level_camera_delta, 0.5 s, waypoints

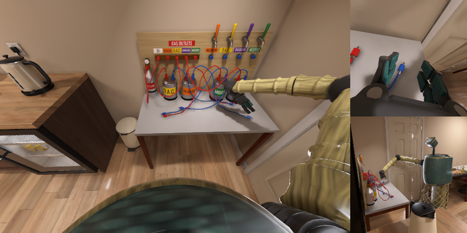R 548 580 641, 74 63 -23, -25 -7 -97, 59. Base. Camera 686, 0 72 69, 100 0 0

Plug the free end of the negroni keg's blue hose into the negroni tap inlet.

R538532494504519490501 B500500500
